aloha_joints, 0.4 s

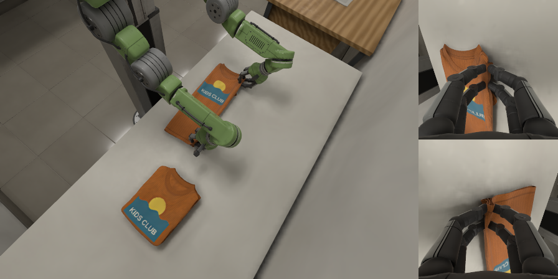R joints 0 7 34 42 125 141 -56, 427 -199 831, -45 -1 -89, -89 -2 45, 1, tips 19 -6 147, 18 11 147, -18 5 147, -18 -11 146. L joints 0 3 37 44 123 144 -57, 413 197 834, -45 0 -89, 89 0 -45, 0, tips 19 6 147, 18 -10 148, -18 -10 148, -18 6 148. Torso joints 813. Base. Camera 604 -450 1622, -16 33 -93, 80 60 8
[0.002, 0.049, 0.654, 0.766, 2.153, 2.510, -0.987, 0.00, 0.019, 0.006, 0.147, 0.018, -0.010, 0.148, -0.018, -0.010, 0.148, -0.018, 0.006, 0.148, 0.000, 0.123, 0.599, 0.726, 2.180, 2.461, -0.972, 0.00, 0.019, -0.006, 0.147, 0.018, 0.011, 0.147, -0.018, 0.005, 0.147, -0.018, -0.011, 0.146, 0.813, 0.000, 0.000, 0.000]

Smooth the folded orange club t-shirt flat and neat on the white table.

[0.004, 0.111, 0.605, 0.723, 2.165, 2.493, -0.977, 0.00, 0.019, -0.023, 0.129, 0.018, 0.032, 0.119, -0.018, 0.031, 0.120, -0.018, -0.036, 0.118, 0.000, 0.188, 0.546, 0.682, 2.194, 2.441, -0.957, 0.00, 0.019, 0.023, 0.130, 0.018, -0.029, 0.120, -0.018, -0.033, 0.120, -0.018, 0.026, 0.123, 0.813, 0.000, 0.000, 0.000]
